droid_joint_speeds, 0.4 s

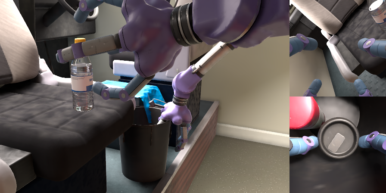R joints 32 -1 12 1 -37 150, 562 -255 161, 19 -6 -98, -67 -74 -9, 100, tips 0 -61 180, 63 1 179, 0 59 179, -59 0 179. L joints -26 49 112 20 -8 118, 587 388 630, 93 -23 -29, -25 -97 -2, 109, tips 0 65 179, 65 0 179, 0 -64 179, -65 0 179. Camera 340 872 713, 27 -91 -30, -96 -29 1

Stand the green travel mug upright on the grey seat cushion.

[0.00, 0.00, 0.00, 0.00, 0.00, 0.00, 0.55, 0.000, -0.003, -0.002, 0.011, 0.000, -0.002, 0.000, -0.011, -0.002, 0.011, 0.000, -0.002, 0.00, 0.00, 0.00, 0.00, 0.00, 0.00, 0.44, 0.000, 0.000, 0.000, 0.000, 0.000, 0.000, 0.000, 0.000, 0.000, 0.000, 0.000, 0.000]
